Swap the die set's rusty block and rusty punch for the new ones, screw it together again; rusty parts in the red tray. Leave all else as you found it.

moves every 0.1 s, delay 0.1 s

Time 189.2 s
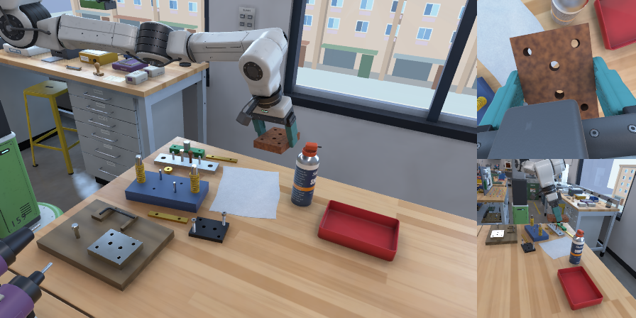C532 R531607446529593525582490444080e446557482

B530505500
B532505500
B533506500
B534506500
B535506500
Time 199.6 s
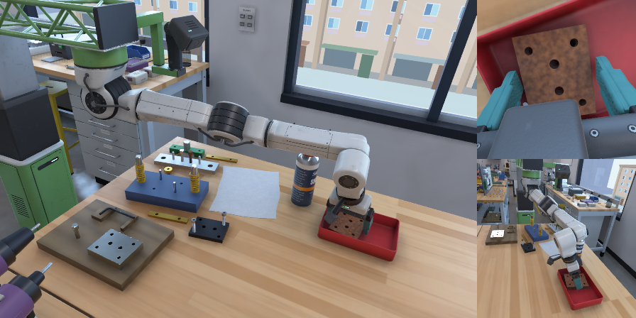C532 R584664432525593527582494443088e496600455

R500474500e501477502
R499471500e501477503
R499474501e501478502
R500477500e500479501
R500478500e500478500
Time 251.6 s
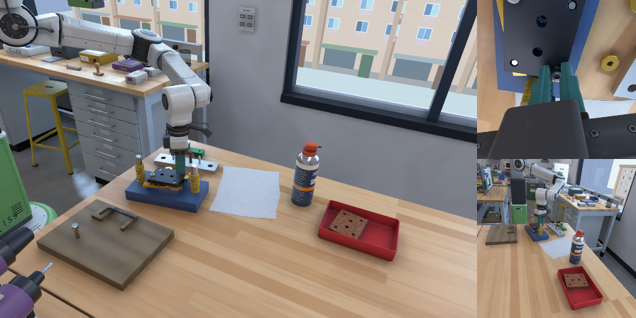C532 R460650471500600500476500597012e423574542

R500497500500451500500
R500497500500468500500e499503500
R500497500500487500500
R500497500500497500500
hold
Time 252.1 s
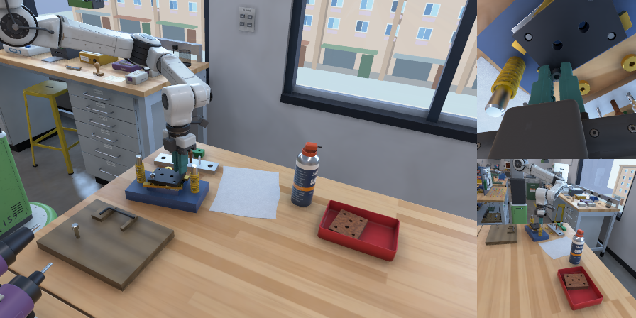C532 R460649471500600500422500562012e422576542

hold
R500501500500500500514
R500502500
R499502500
hold
hold
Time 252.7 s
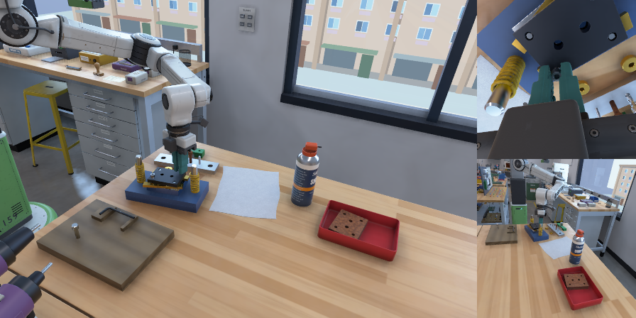C532 R460650471500600500421500562013e422576542

hold
hold
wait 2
R500490500500488500500
R500479500500474500500
R500471500500465500500
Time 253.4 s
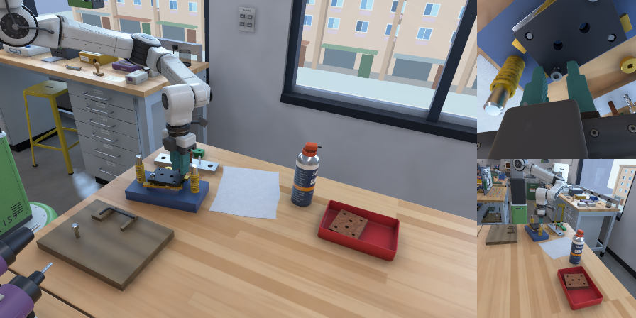C532 R460649471500600500420500561026e422576543

R499470499500459500540e502490502
R495476498501452500540
R490486496501445500540
R487500495500441501540e496514499
R486511494500441501540e494519499
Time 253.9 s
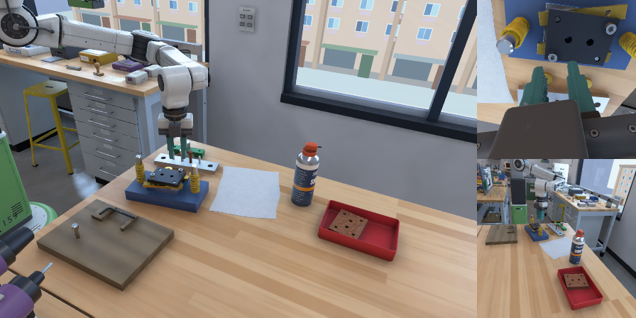C532 R458636470500600500402501482030e422574544

R486519494500441500540e492525497
R486522494500443500540e490528496
R488518495500454500500
R492513496500468500500
R496507498500483500500
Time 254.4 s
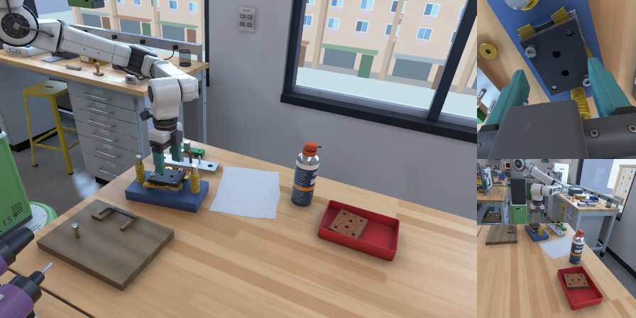C532 R451645467500600500462500408075e418586543

hold
R499499500500499500500
hold
hold
R500508500
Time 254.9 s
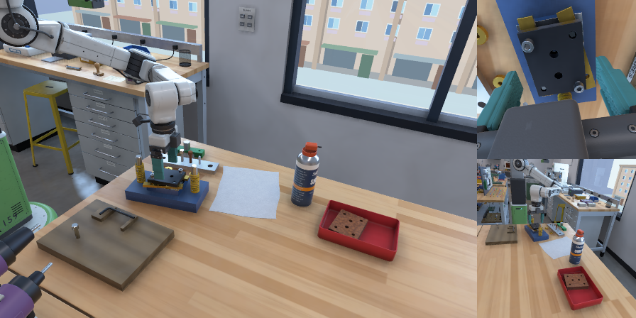C532 R450646466500600500477500403088e417589542

R500516500
R500519501
R500515501
R499509500
hold
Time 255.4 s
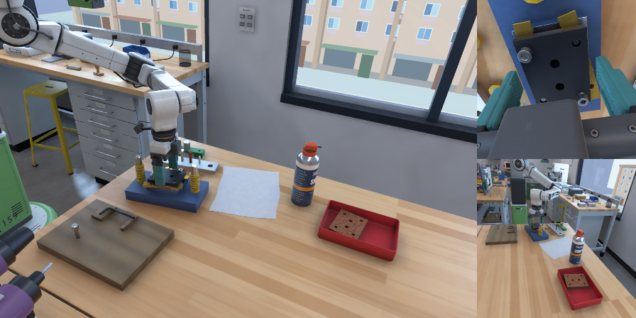C532 R450653467500600500476500403088e415592542

R500500500
R500499500500500500475
hold
hold
hold
hold
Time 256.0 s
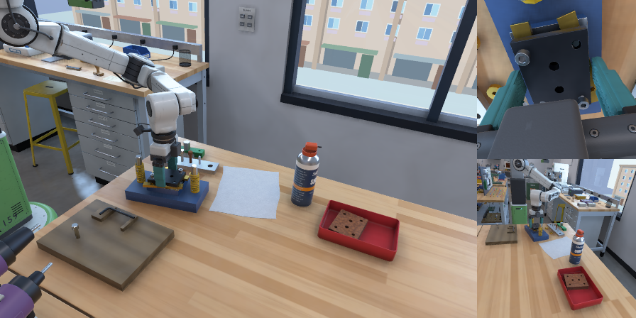C532 R450654467500600500476500403075e415593541

hold
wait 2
R500489500
R500478500e507487502
R500470500
R501466499
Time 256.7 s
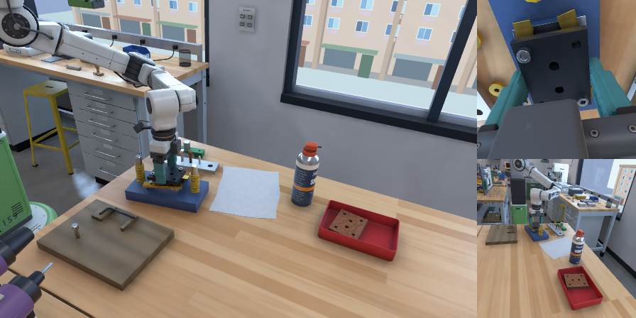C532 R450650467500600500476500403072e416591542

R505464495
R510462490
R516459481
R523458474e525473472
R530476467e525478464
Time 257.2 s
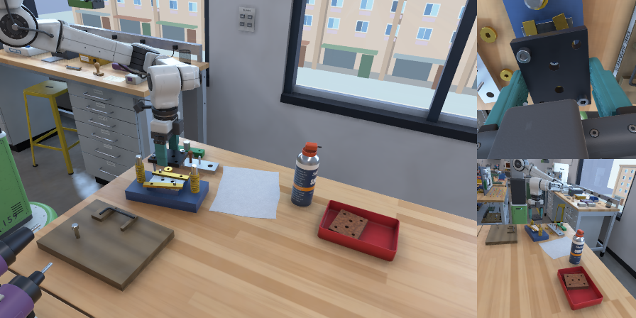C532 R454632462500600500477500403072e423582538

R534501463e521491457
R533524464500500500500e515503456
R531536466e510509457
R529543468e506512456
R528544469e504512454
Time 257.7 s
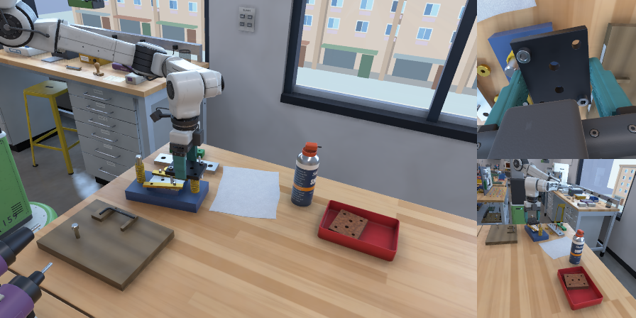C532 R470635444499600500477500403072e432578517

R528543470e503510450
R527541472e501508448
R521532478
R514521485
R508510493
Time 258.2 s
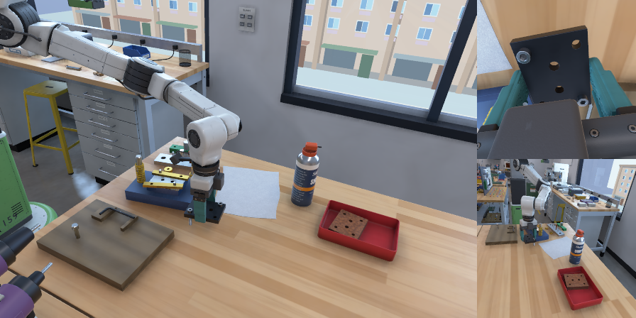C532 R483656428499600500476500403072e432583491

hold
hold
hold
hold
R500505500
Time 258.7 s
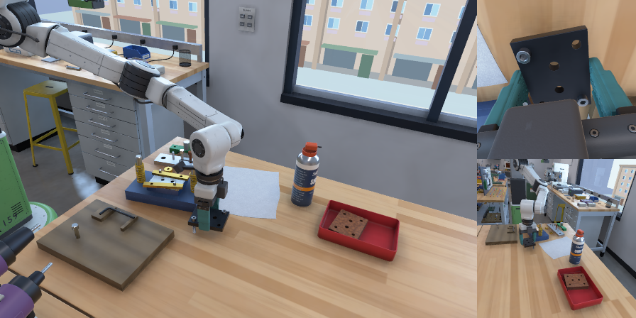C532 R486659427500600500476500403072e431584487

R500512500
R499516500
R499515501
R499514500
R500514500501500500516
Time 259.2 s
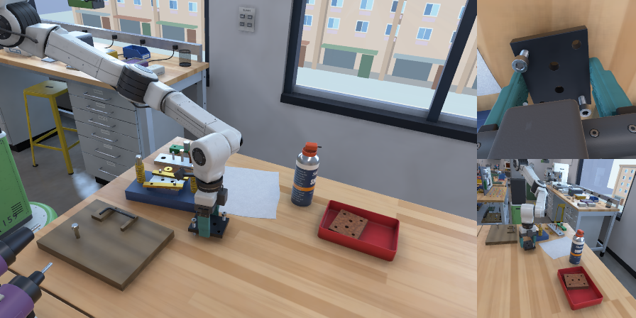C532 R485666427500600500476500403072e430586484

R500508500
hold
R499500501500500500500
hold
hold
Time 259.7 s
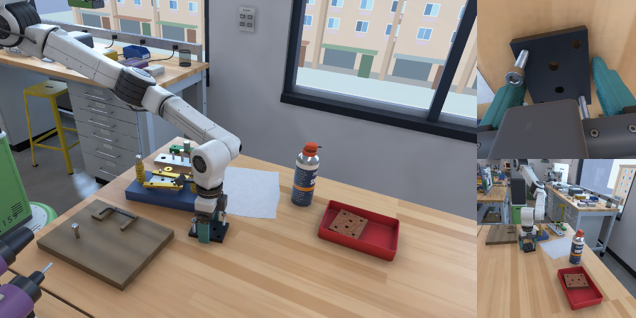C532 R485669427500600501476500403080e429587482

hold
hold
R500489500
R499477500500500500460
R498467502500500500460
R494463505500499500460e508486524
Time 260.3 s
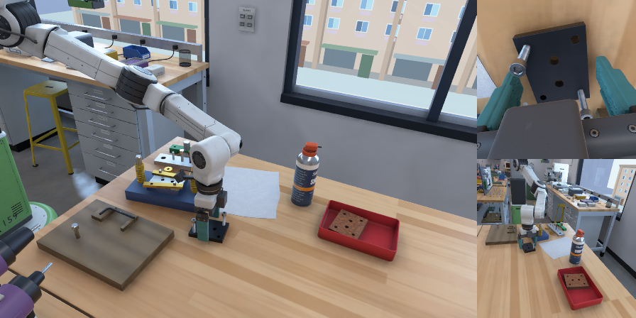C532 R485665427500600500476500403088e430586484

R484459513500497500500
R474457522500496501460
R467457528500495501460
R464458530500494500465
R462468532500493500500e492496549
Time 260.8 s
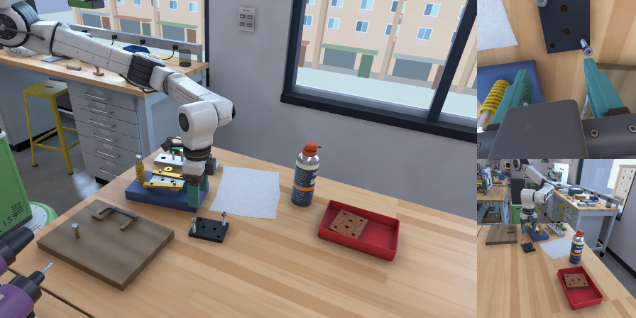C532 R476644435500600500481500402057e432581505

R460482533500493501500e488501546
R459503534500493501500e482513543
R459521533500493501500e476523540
R465525528500494501500
R473520521500495501500
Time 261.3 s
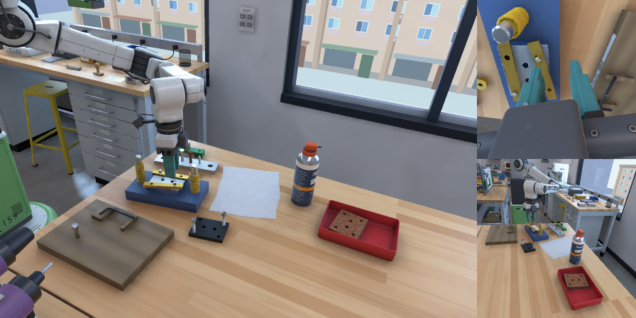C532 R456640453501600500494500400031e425585529

R484512512
R494505505
hold
hold
hold
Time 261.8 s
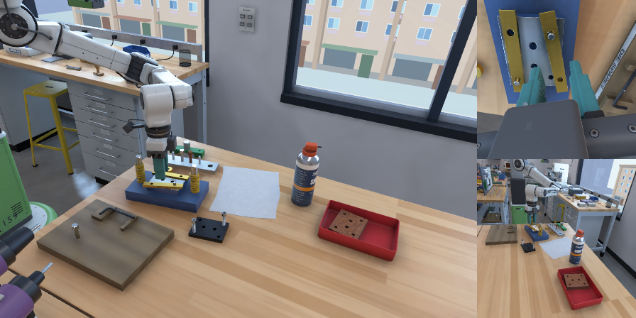C532 R448645459500600500498500400031e420590536

R500510500
R500521500
R500526500
R500522500
R500513501500501500500e499502500
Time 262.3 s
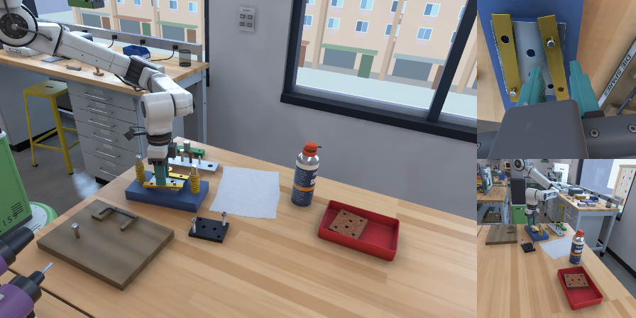C532 R449652459500600500498500400031e418594535

hold
R500500500
R499500500500500500478
hold
hold
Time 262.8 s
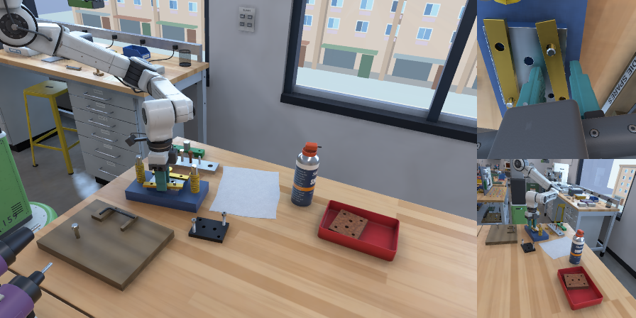C532 R449656459500600500497500400031e418594535

hold
hold
hold
hold
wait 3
R500491500
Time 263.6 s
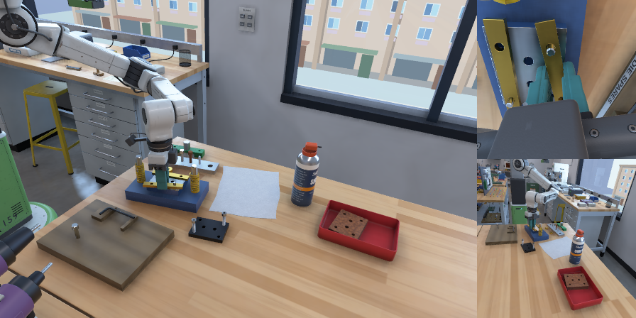C532 R448656459500600500497500400017e418595535

R500482500
R500478502500505500500
R500481503500510500500
R500492504500514500500
R500502503500515500500
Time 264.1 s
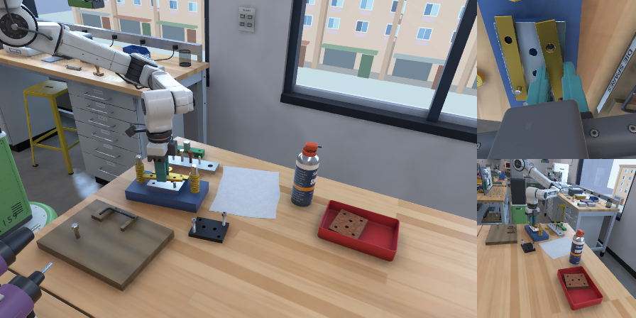C532 R449649460500600500490500400017e419591537

R500504503500510500500
hold
hold
hold
R500500499
R500502500
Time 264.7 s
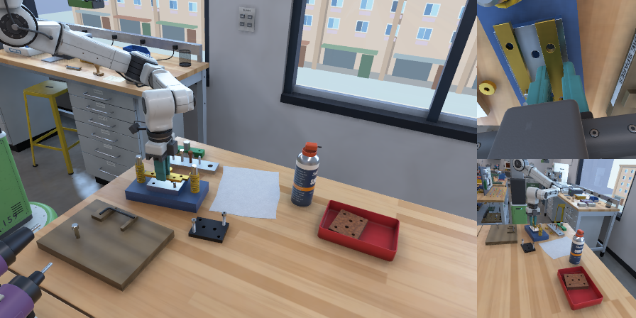C532 R449649461500600500476500403017e419590537

R500503500
R500504500
R500505500
R500506500
R499505500
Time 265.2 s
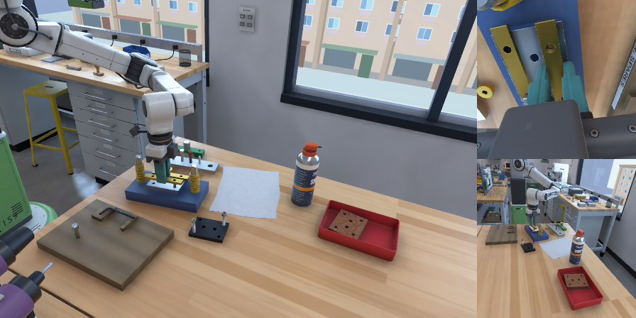C532 R449652461500600500476500403017e419591537

R499505500
R500505500
R500505500
R499505500
R499505500
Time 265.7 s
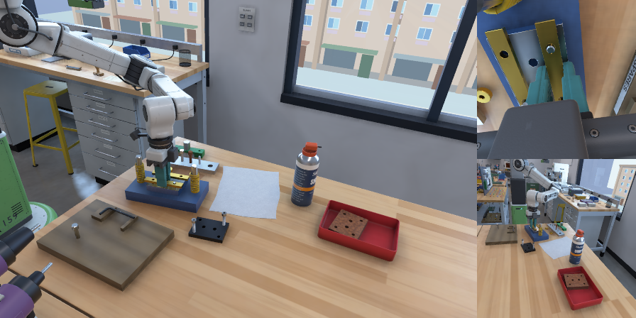C532 R449655461500600500476500403017e418593537

R500504500e501499500
hold
hold
R500499500
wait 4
R500500500500500500514
hold
hold
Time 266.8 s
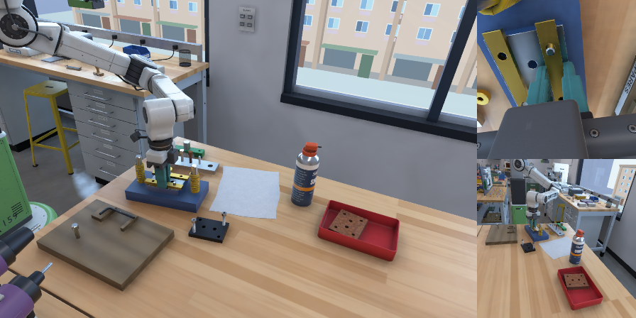C532 R449656461500600500476500403017e418593537

hold
hold
hold
hold
hold
R500489500
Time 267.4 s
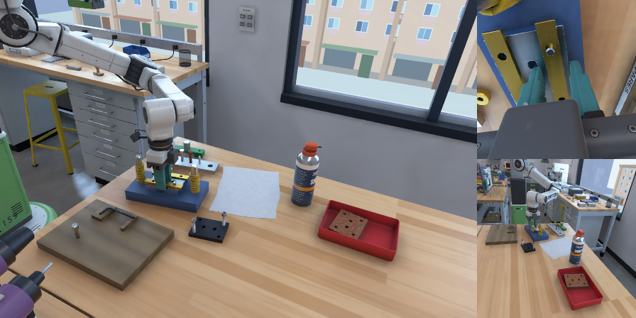C532 R449656461500600500476500403031e418593537

R502478498500500500540
R508469493500500500540
R515466486500500500540
R525462478500500500540e523475477
R532462472500500500540
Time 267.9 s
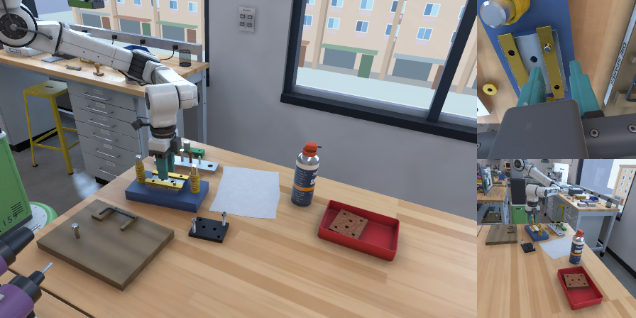C532 R453643456500600500476500403034e422588534

R538477466500500500540
R541498463500500500540
R541520463
R538535466e508503449
R535544469
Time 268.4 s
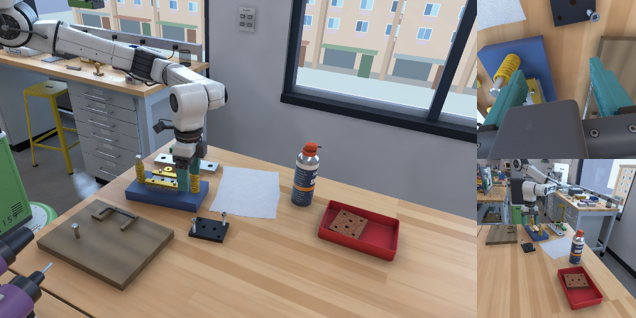C532 R473640438499600500476500403079e432580512

R532545472
R524539480
R515530488
R507518496
hold
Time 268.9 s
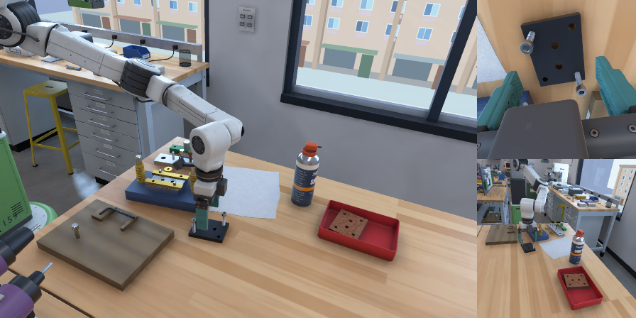C532 R485658427499600500476500403087e432583488

hold
hold
hold
R500511500
R500521500
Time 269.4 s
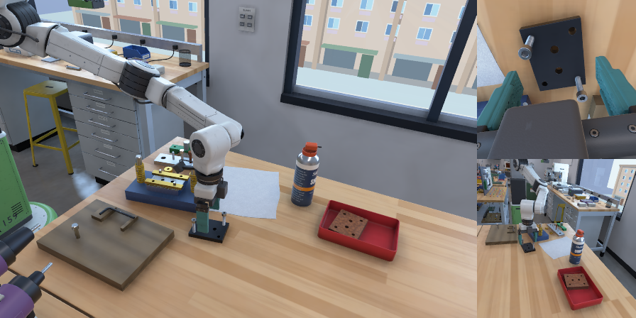C532 R485660427500600500476500403087e431584487

R500525500
R500522500
R500514500
hold
hold
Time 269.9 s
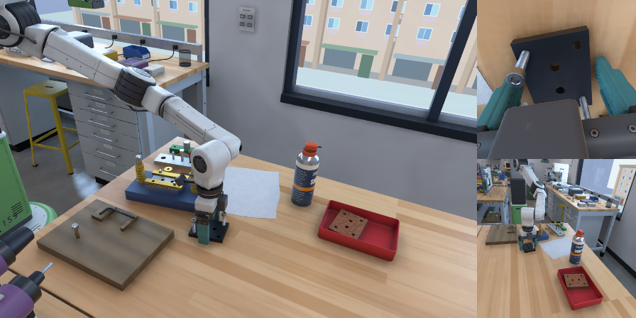C532 R486670427500600500476500403087e429588482

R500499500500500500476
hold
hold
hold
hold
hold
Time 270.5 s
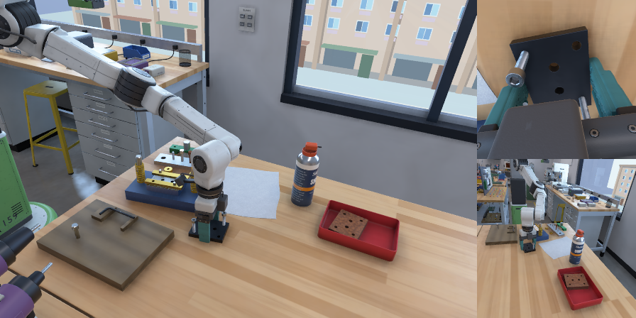C532 R486670427500600500476500403072e429587482

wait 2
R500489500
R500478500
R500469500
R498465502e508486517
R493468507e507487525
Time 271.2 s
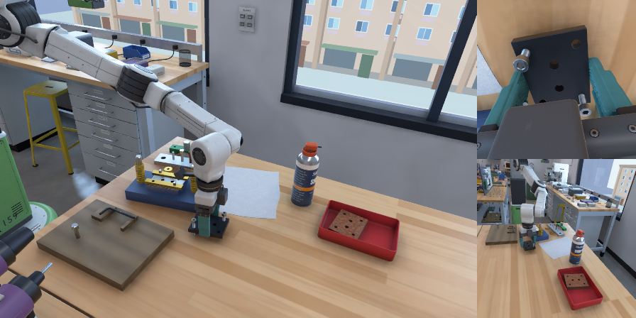C532 R486663427500600500476500403072e430585485

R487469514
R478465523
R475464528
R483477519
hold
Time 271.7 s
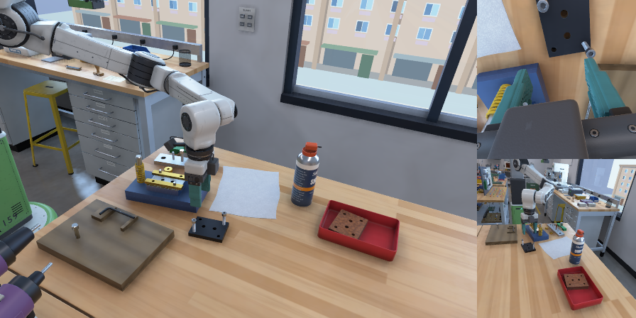C532 R478645435500600500476500403063e433581504

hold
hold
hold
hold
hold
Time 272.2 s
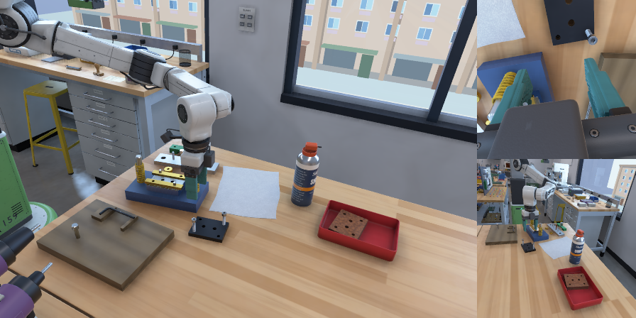C532 R476643437500600500476500403063e433580507

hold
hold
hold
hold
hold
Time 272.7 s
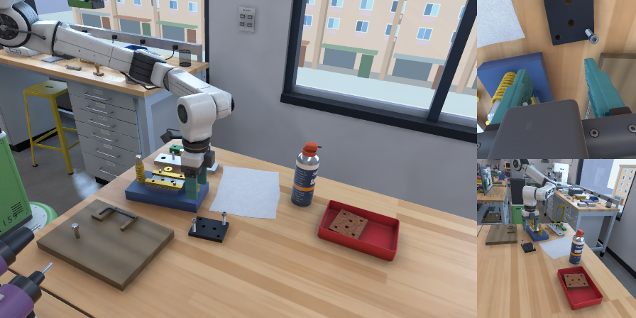C532 R476643437500600500476500403063e433580507

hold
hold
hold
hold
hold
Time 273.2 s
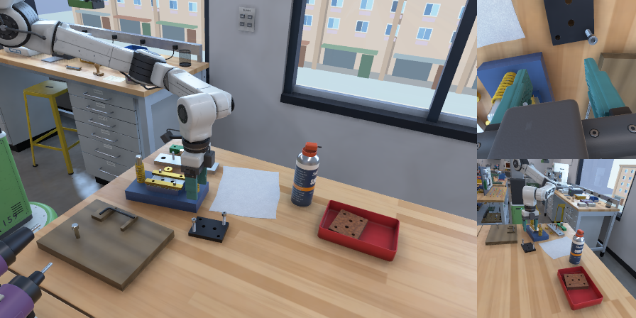C532 R476643437500600500476500403063e433580507

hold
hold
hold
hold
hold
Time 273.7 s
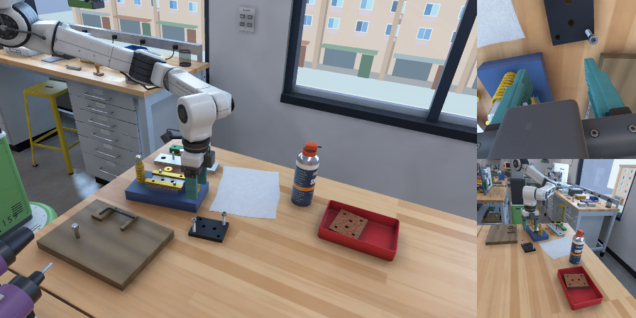C532 R476643437500600500476500403063e433580507

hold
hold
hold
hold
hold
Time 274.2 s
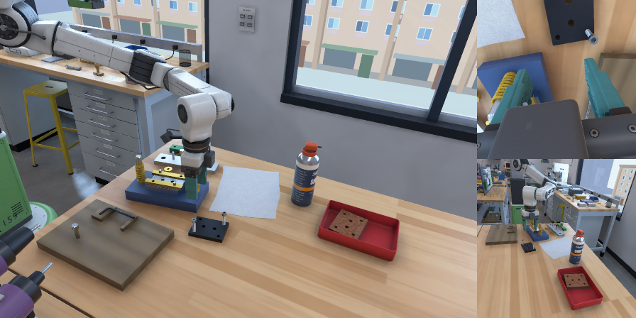C532 R476643437500600500476500403063e433580507

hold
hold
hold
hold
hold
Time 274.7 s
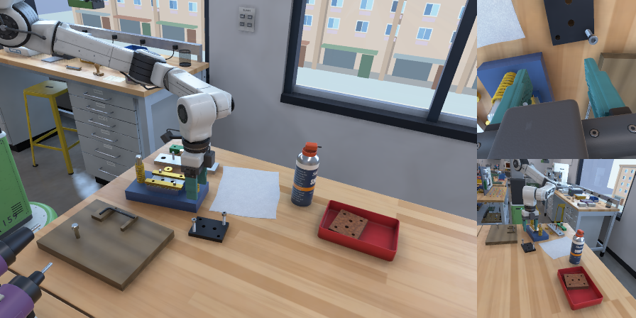C532 R476643437500600500476500403063e433580507

R505507495500500500525
R512516488
R517526481
R520531479
R516530483
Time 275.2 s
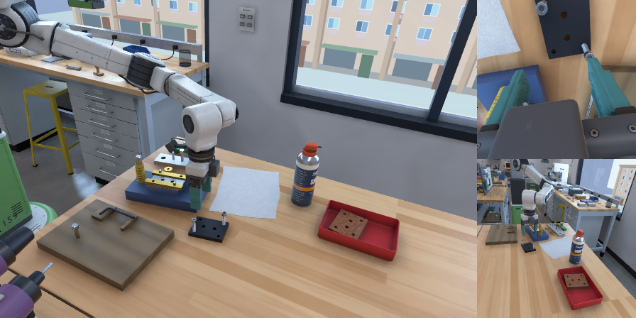C532 R481649432499600500476500403075e433582499

R510523490
R505512496
R502504499
hold
hold
